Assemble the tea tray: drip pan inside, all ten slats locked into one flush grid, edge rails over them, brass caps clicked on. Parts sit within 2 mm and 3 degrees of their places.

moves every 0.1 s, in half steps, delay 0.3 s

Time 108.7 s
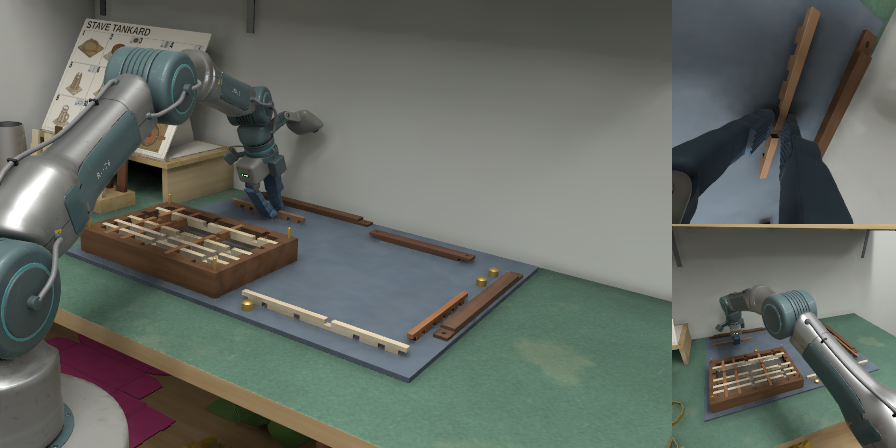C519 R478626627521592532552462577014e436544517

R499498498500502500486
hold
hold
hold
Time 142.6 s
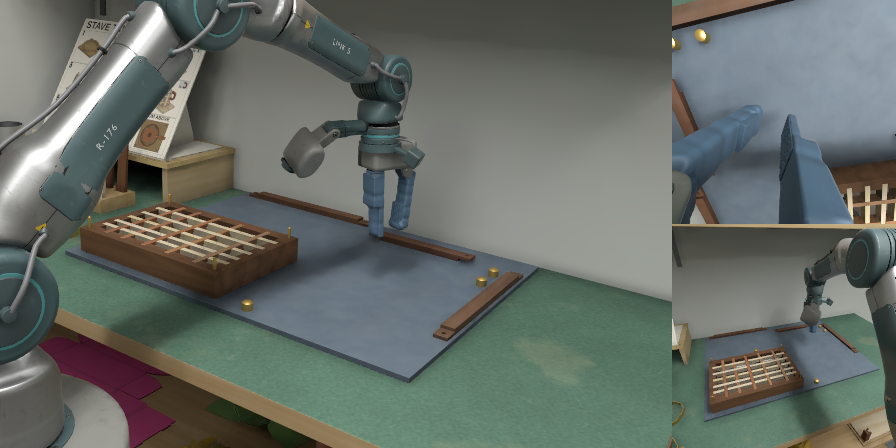C519 R528605541504600498410503457028e458512479

R585498457505570511500
R583504455503570512500
R582514458501566512500
R565534467501554510500
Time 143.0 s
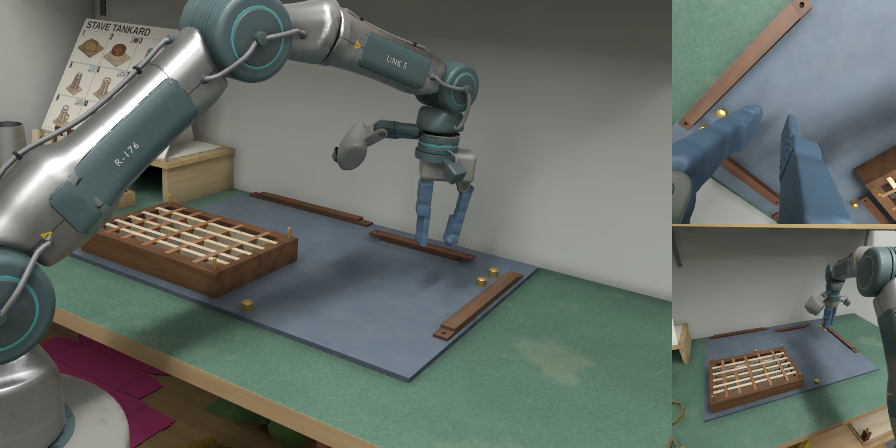C519 R547605532496600503400496508028e471520476

R547554476500540506500
R521556488501522502500
R507544494
R498522499
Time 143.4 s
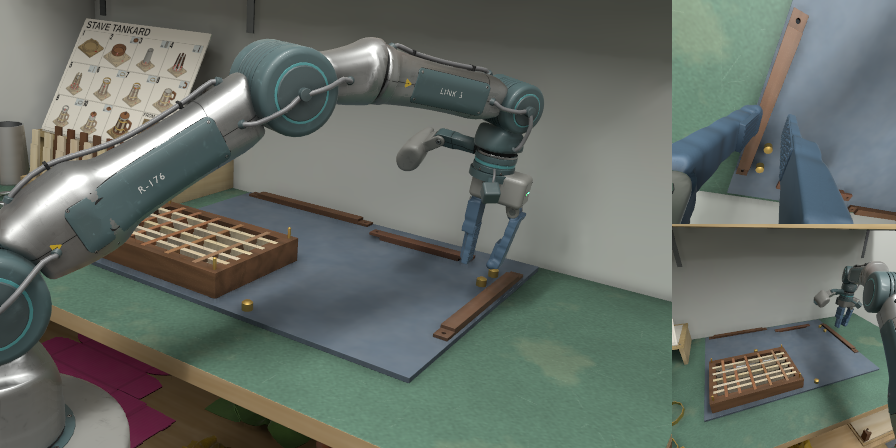C519 R563611524489599506414487550028e485535473

hold
hold
hold
hold
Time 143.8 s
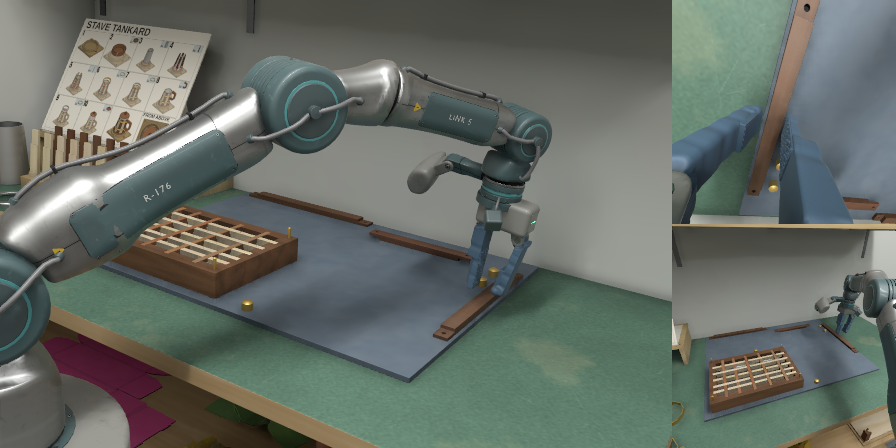C519 R565619523489599507418487555028e489540473

hold
R496496501
R492496502
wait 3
R498504499
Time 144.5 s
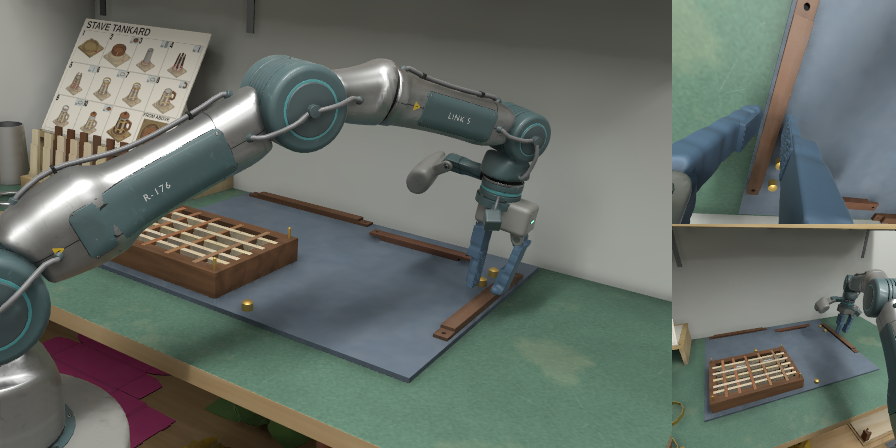C519 R564619523489599507417487555028e488539473

R496512499
R494518502
R494518502
R496518499
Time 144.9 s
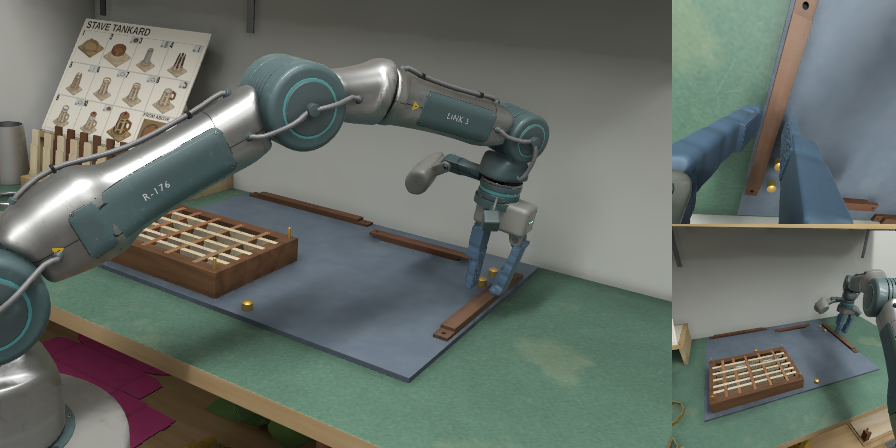C519 R564620523489599507417487555028e488539473

R498516499
R498514499
R498512499
R498508499
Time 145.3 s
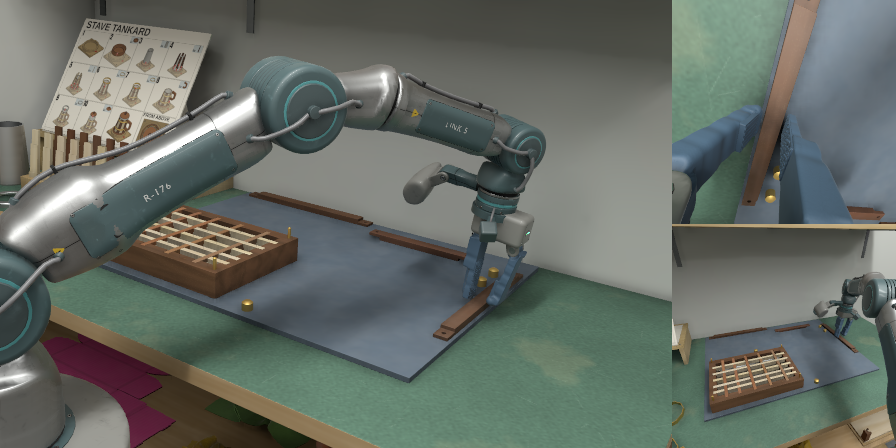C519 R564624523489599507417487555028e489540474

R498504499
hold
hold
R498498499500500500472
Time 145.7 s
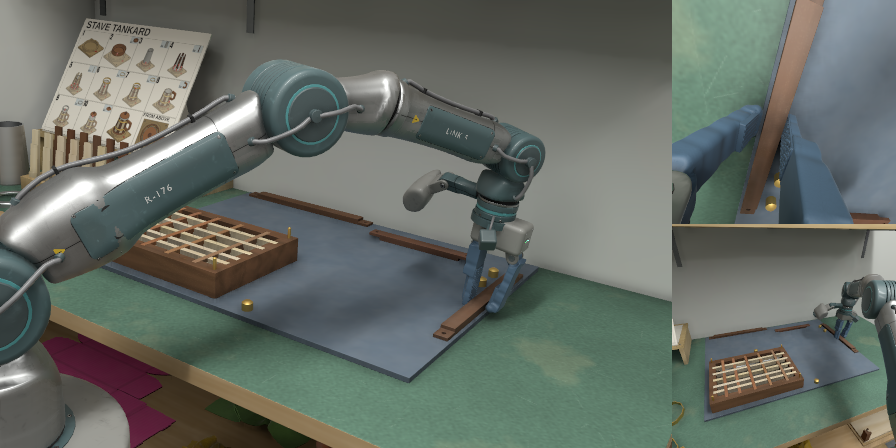C519 R564627523489599507417487555028e489541474

hold
hold
hold
hold
hold
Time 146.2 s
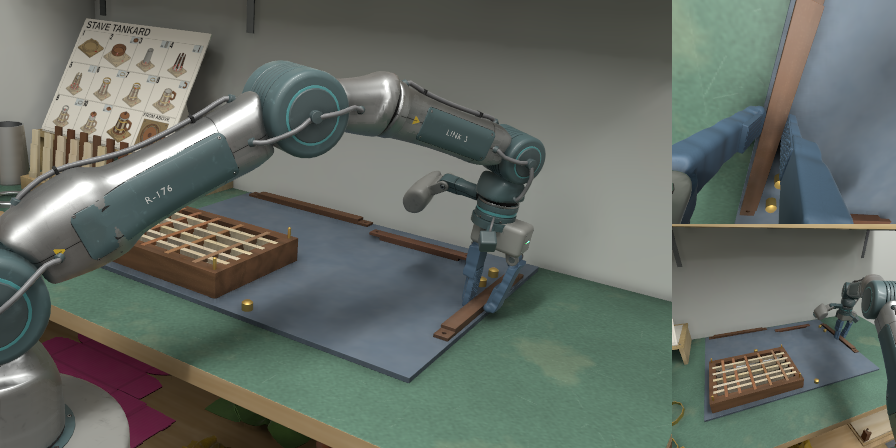C519 R564627523489599507417487555024e489541474

R496482499
R494464500
R482438503500504500500
R466426506500510500500
R436424510500522500500
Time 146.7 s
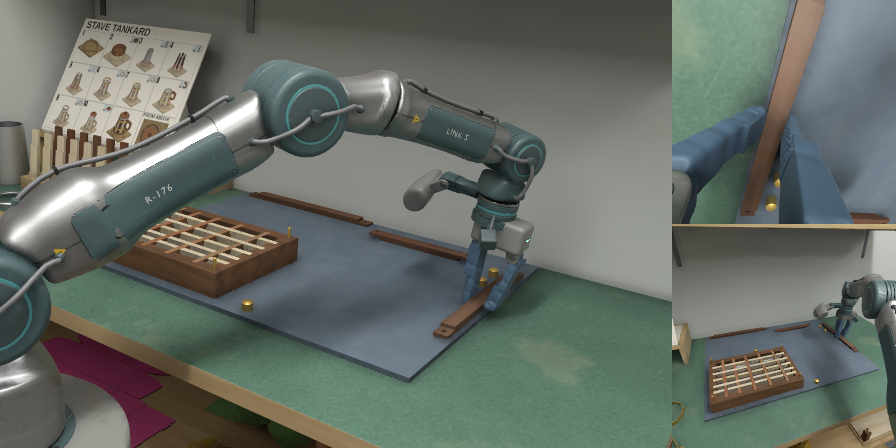C519 R564625523489599507417487555023e489541474

R408438512500530500500
R389456518500534500500
R382472517500536500500
R382486517500538500500
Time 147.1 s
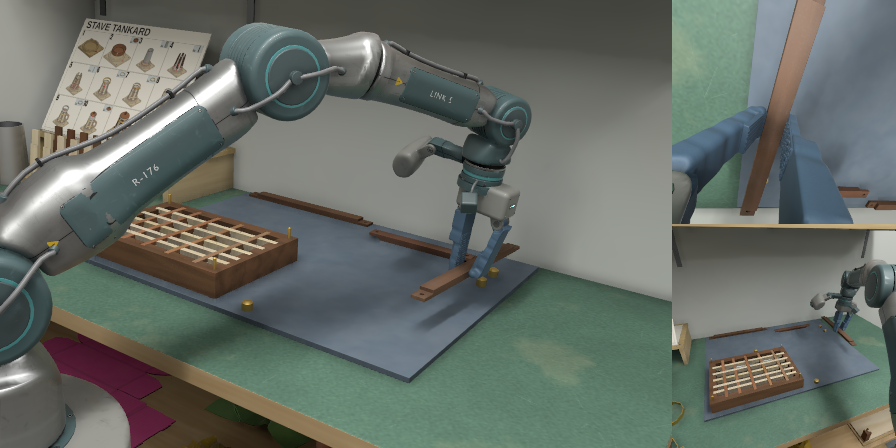C519 R555612525490599508424487564023e482530472

R382492517501538502500
R381496520501538502500
R381496520501538502500
R380496518500536500500
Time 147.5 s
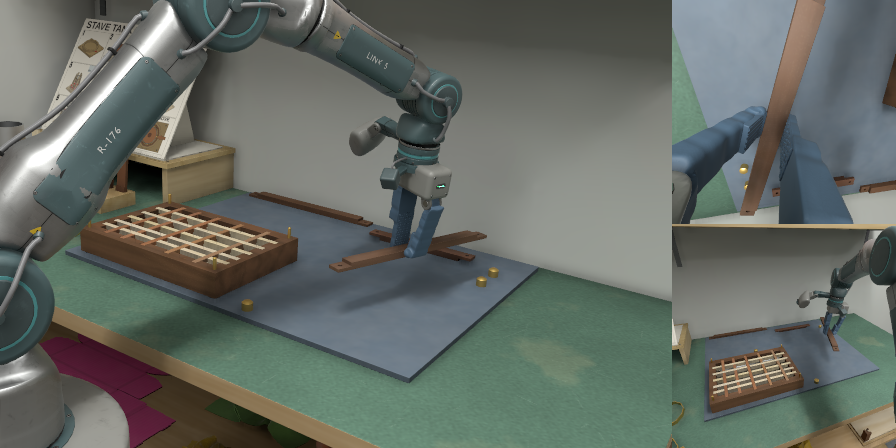C519 R531607529493599510444488582023e465511469

R382496517500536500500
R382496517501538502500
R382496517501538502500
R382496517501538502500
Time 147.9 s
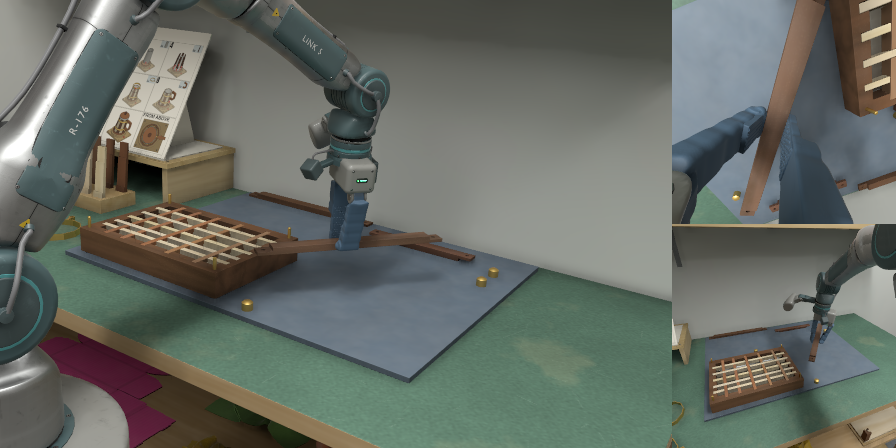C519 R506607533496599511469488594023e449501466

R382498517500538500500
R382498517500538500500
R382496517501538502500
R382496517501538502500
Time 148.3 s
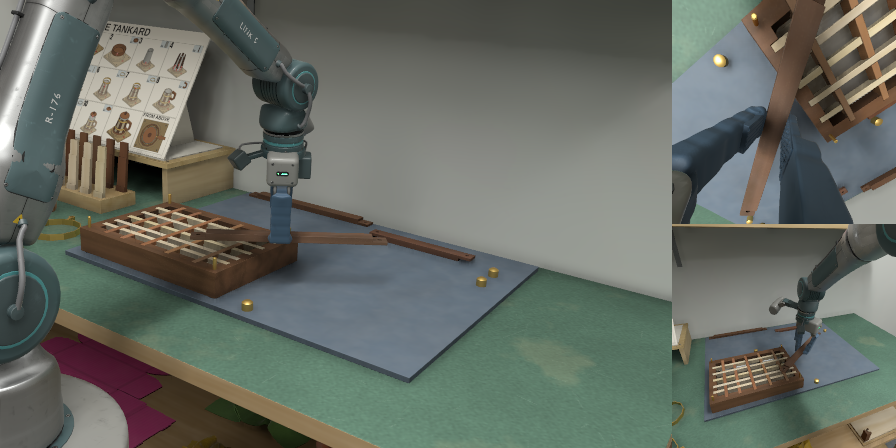C519 R481607537499599512497488599023e435495462

R384498517501538502500
R384498517501538502500
R386498516501536502500
R394496516501534502500
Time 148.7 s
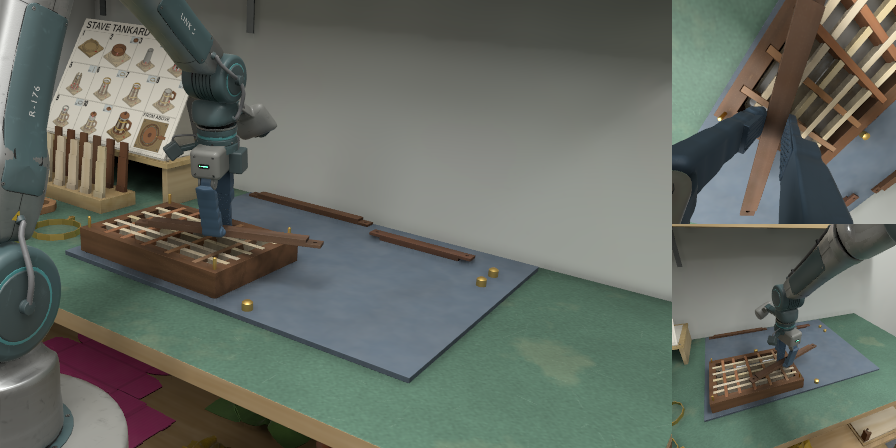C519 R457607540503599511525488596023e424492459

R408498512501530502500
R440506507501520502500
R471514502501510502500
R492510500
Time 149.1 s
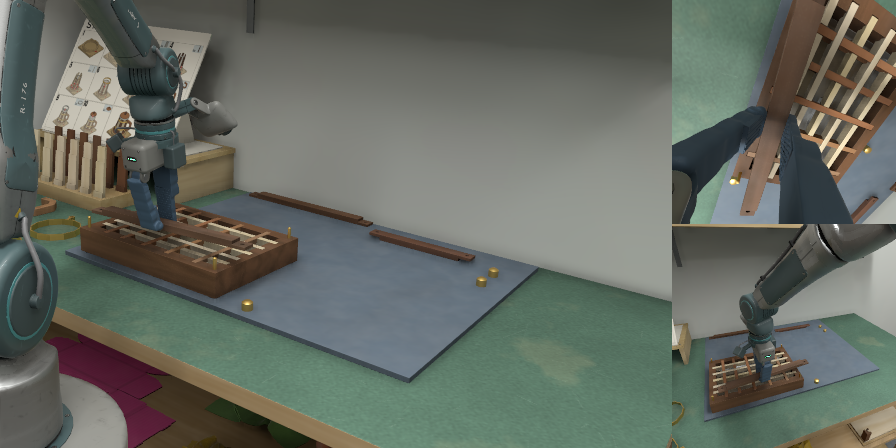C519 R434607544506599510549488586023e416491459

hold
hold
hold
hold
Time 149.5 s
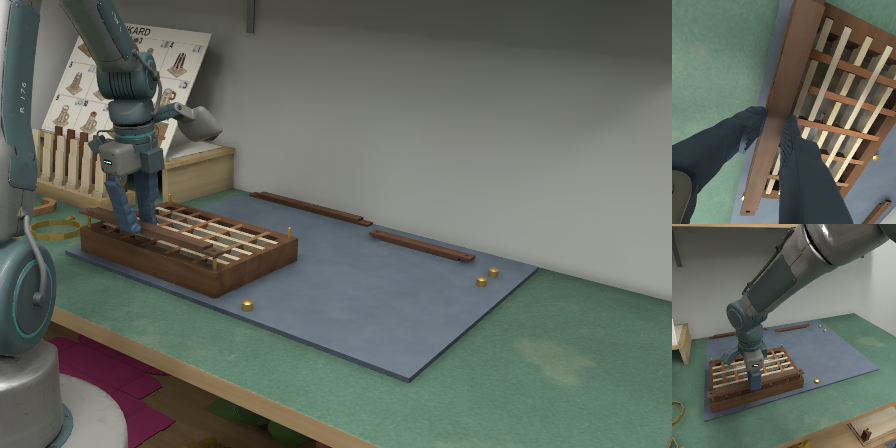C519 R427609545506599510555489583023e414491461

hold
hold
R505498494
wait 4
R499500498
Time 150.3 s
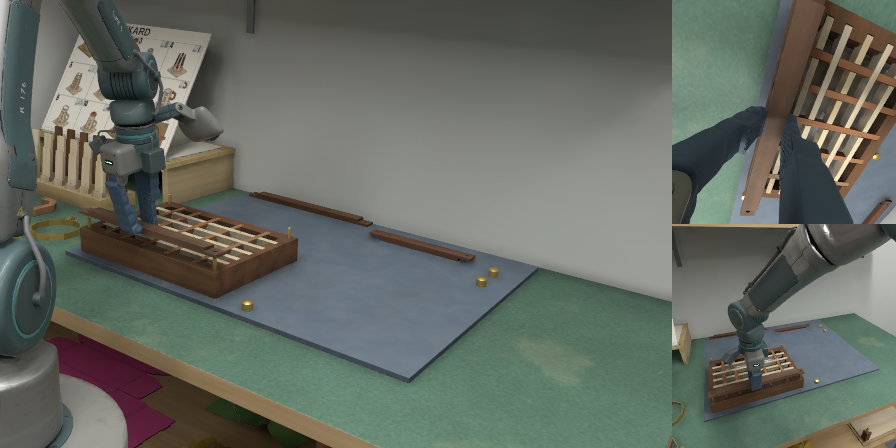C519 R428609545506599510555488583023e414491460

R500504500501500498500
R499506498
R501508498
R501508498502500499500
R501508498
R499506496
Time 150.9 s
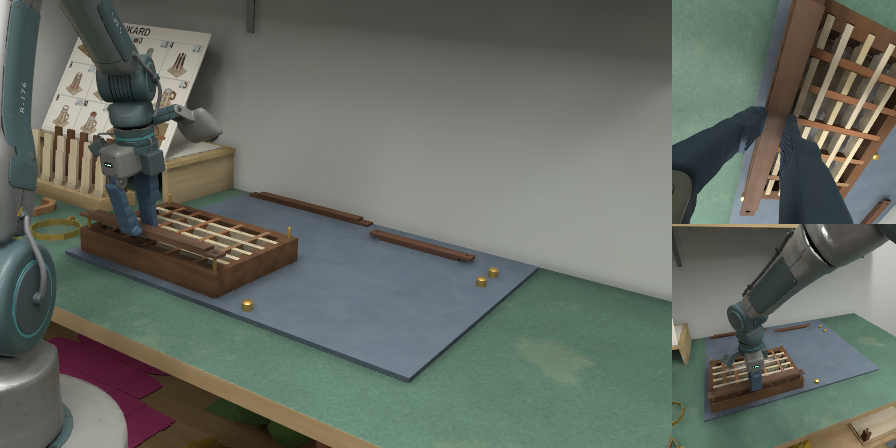C519 R428610545507599510555487583023e414491461

R499508496
R501508498
R501508498
R501508498
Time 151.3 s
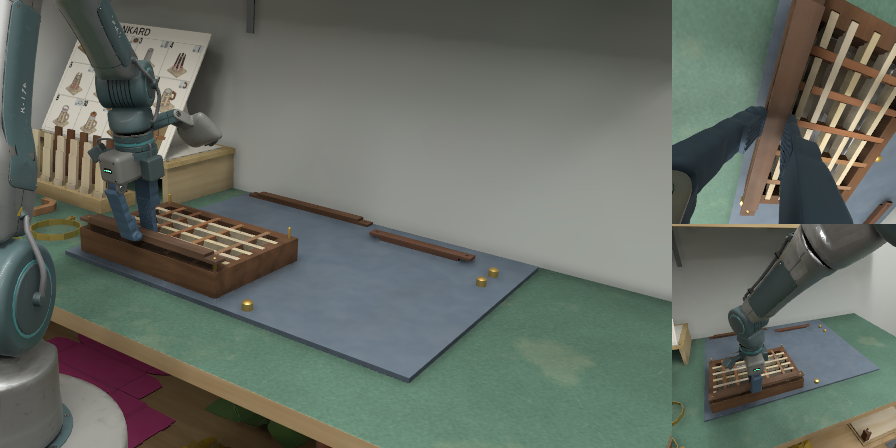C519 R428612545507599511555487582023e414491462

R501508496
hold
hold
R501498498
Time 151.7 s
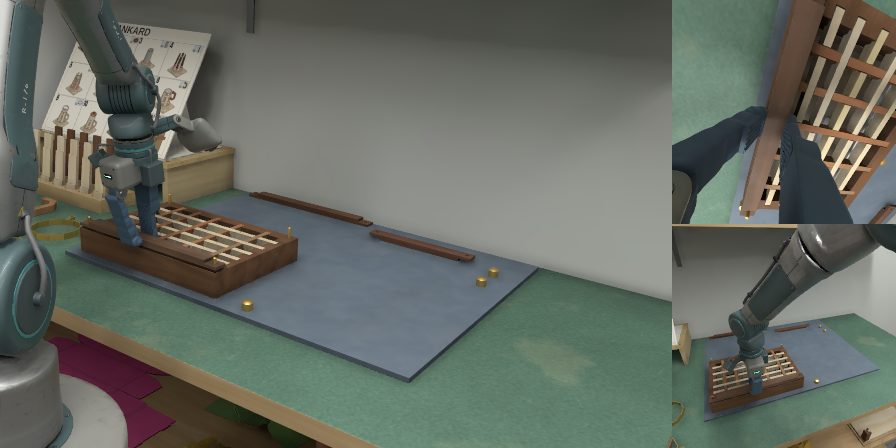C519 R428615545507599511555487582023e414492463

hold
hold
R501498498500500500510
R501498498500500500505
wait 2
R499498498
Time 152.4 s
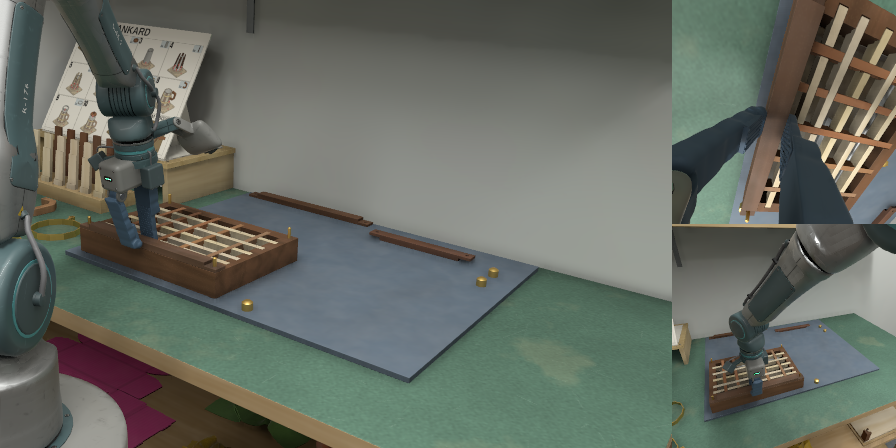C519 R428616545507599511555487583023e414492464

R500498500
hold
R502498499
hold
hold
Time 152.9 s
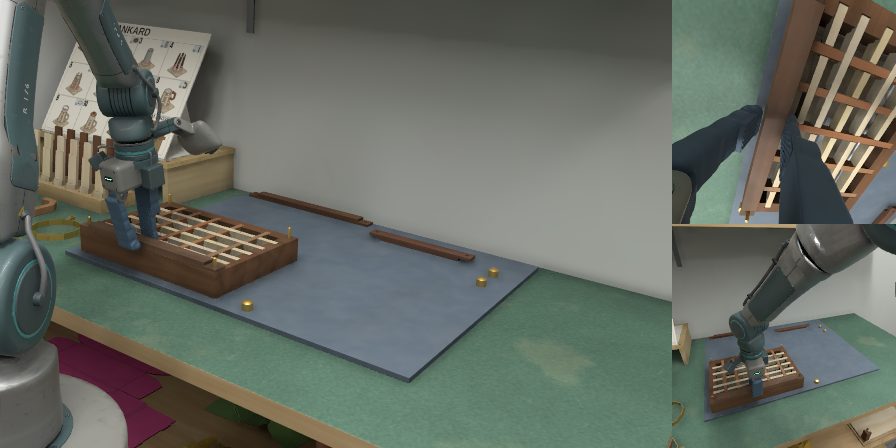C519 R428616545507599511555487583028e414492464

hold
R499482498
R502468501500498500500
R519462524501488498500
R540468551503476495500
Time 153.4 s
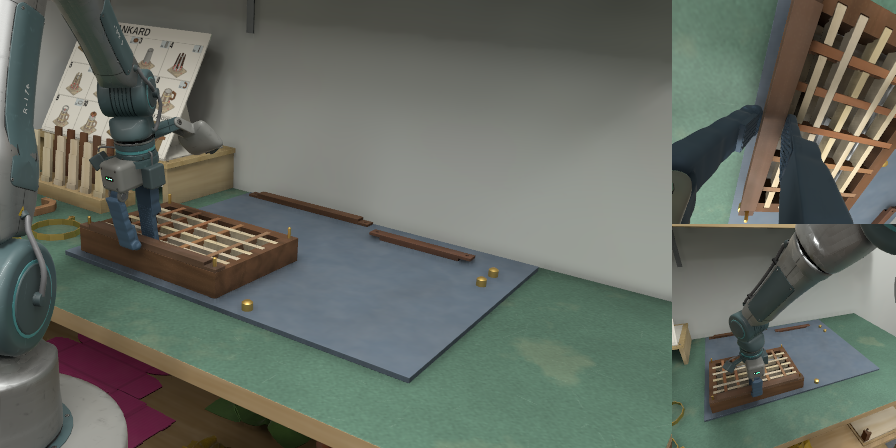C519 R428616545507599511555487583028e414492464

R555482576500464494500
R565492589498458492500
R569498595496456493500
R571498594496454495472
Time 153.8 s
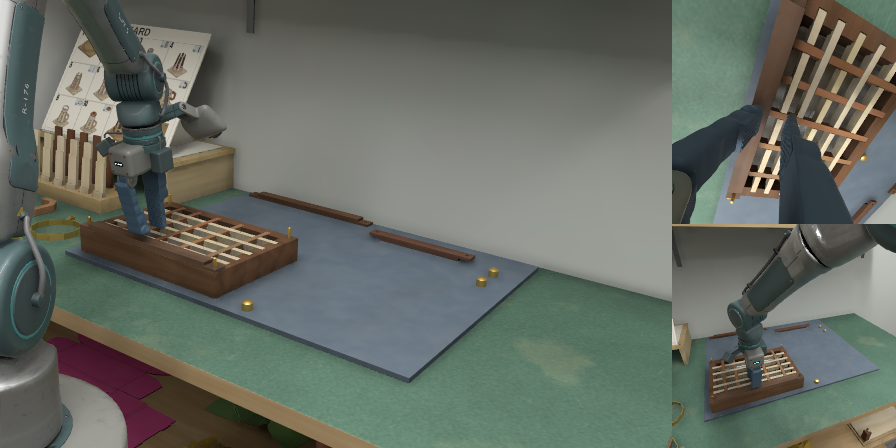C519 R432609551508599512547485587028e415492464

R571496594496454495500
R571496594496456495500
R569498595498456494500
R569498595500454494500
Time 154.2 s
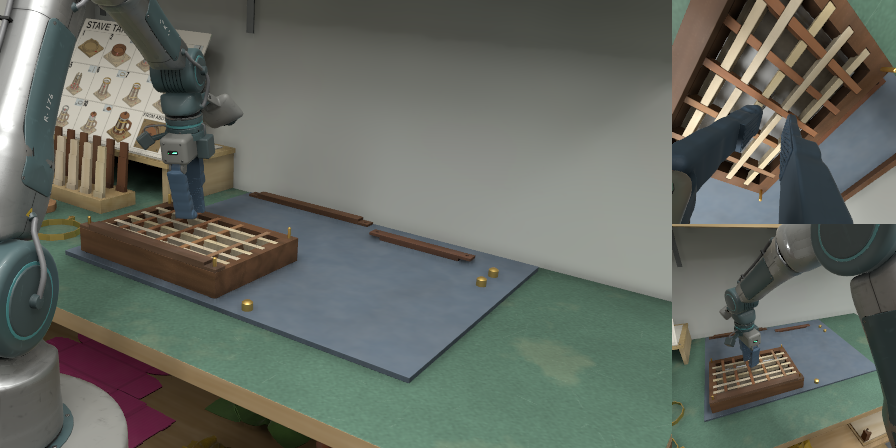C519 R446609570508599511517487598028e422501480

R571498594504454491500
R571498596506456486500
R571496596513456480500
R572496598518456476500
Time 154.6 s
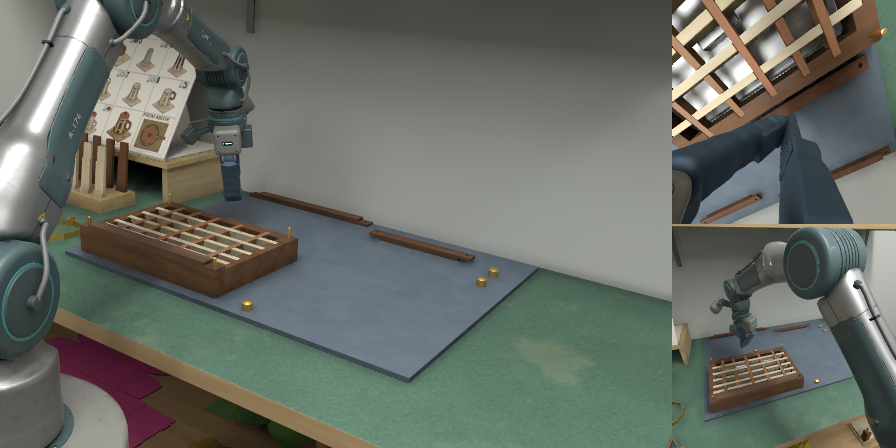C519 R461609591507599511483490598000e430514497

R572494598523458471500
R572494598527460465500
R570494598533462457500
R569498595536464452500
